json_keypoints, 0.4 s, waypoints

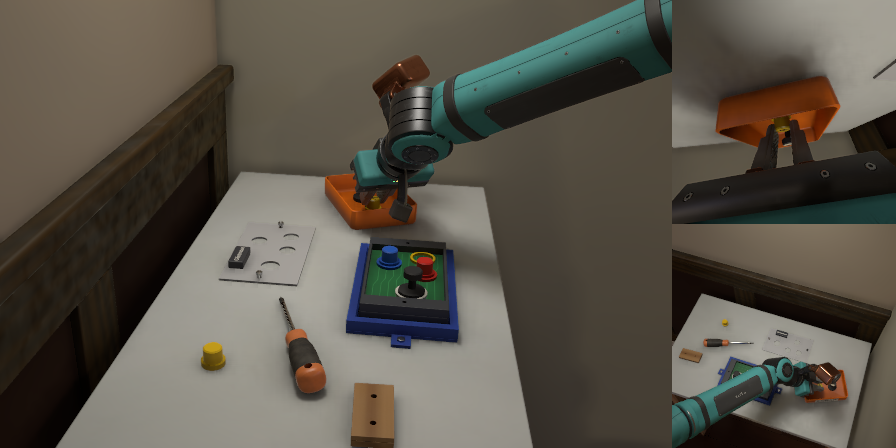R 844 -264 31, 45 -52 -72, 76 65 0, 18. Camera 497 747 470, 34 -84 -42, -92 -39 3
{"arm": {"points": [789.6, -200.9, 117.5, 829.6, -276.1, 30.9, 858.1, -251.6, 30.9]}}

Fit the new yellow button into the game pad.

{"arm": {"points": [789.2, -201.6, 123.7, 824.0, -281.1, 36.8, 863.6, -246.6, 36.9]}}
